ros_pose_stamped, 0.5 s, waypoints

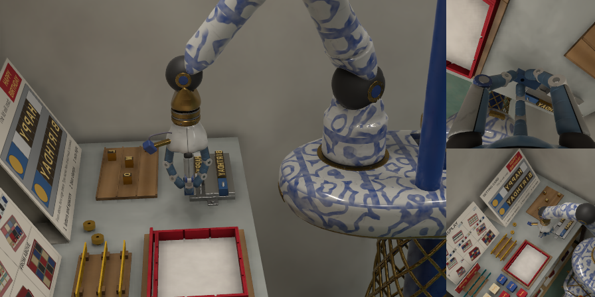R 432 63 81, 0 0 -100, 1 -100 0, 18, tips 0 -16 146, 16 8 146, -16 9 146. Base. Camera 454 1406 851, -6 -89 -46, -100 8 -2
pose: {position: {x: 0.4319, y: 0.0626, z: 0.0806}, orientation: {x: -1.000, y: -0.007, z: -0.001, w: 0.002}}
gripper: {position: 0.0180}
thumb: {thumb_x: 0.0000, thumb_y: -0.0157, thumb_z: 0.1457}
index: {index_x: 0.0155, index_y: 0.0081, index_z: 0.1463}
middle: {middle_x: -0.0156, middle_y: 0.0086, middle_z: 0.1464}
base: {forward: 0.0000, left: 0.0000, turn_left: 0.000}

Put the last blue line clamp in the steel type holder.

pose: {position: {x: 0.4066, y: -0.0009, z: 0.0783}, orientation: {x: -1.000, y: 0.009, z: 0.000, w: 0.002}}
gripper: {position: 0.0034}
thumb: {thumb_x: 0.0000, thumb_y: -0.0093, thumb_z: 0.1434}
index: {index_x: 0.0035, index_y: 0.0041, index_z: 0.1403}
middle: {middle_x: -0.0038, middle_y: 0.0034, middle_z: 0.1405}
